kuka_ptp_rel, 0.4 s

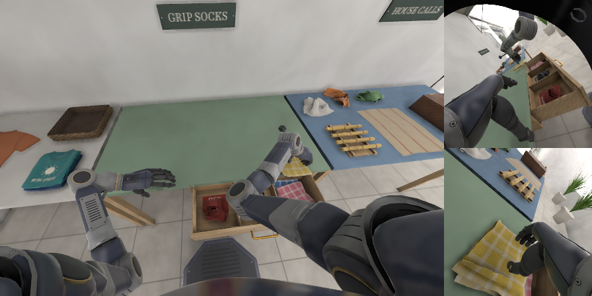R joints -28 44 78 78 -71 -60 50, 482 -440 846, 1 -5 -100, 7 -100 5, 51, tips 15 14 124, 21 80 126, 4 79 125, -12 79 121, -28 78 109. L joints 58 15 -28 91 73 -115 -86, 370 210 918, 6 -42 -91, -11 90 -42, 96, tips 15 18 120, 21 -108 123, 4 -112 122, -12 -113 118, -28 -110 98. Torso joints 638. Base. Camera 108 -8 1492, 61 -7 -79, -12 -99 0

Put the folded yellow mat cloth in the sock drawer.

R: PTP_REL {A1 -6.05, A2 -6.54, A3 1.89, A4 9.17, A5 13.64, A6 4.73, A7 -16.68}
R: GRIP(43.7)
R: SET_thumb({thumb_x -0.9, thumb_y -2.1, thumb_z 0.0})
R: SET_index({index_x 0.0, index_y -0.4, index_z 0.0})
R: SET_middle({middle_x 0.0, middle_y 0.1, middle_z 0.0})
R: SET_ring({ring_x 0.0, ring_y 0.2, ring_z 0.0})
R: SET_little({little_x 0.4, little_y -2.1, little_z -0.2})
L: PTP_REL {A1 -0.03, A2 0.03, A3 -0.01, A4 -0.05, A5 0.00, A6 0.03, A7 0.00}
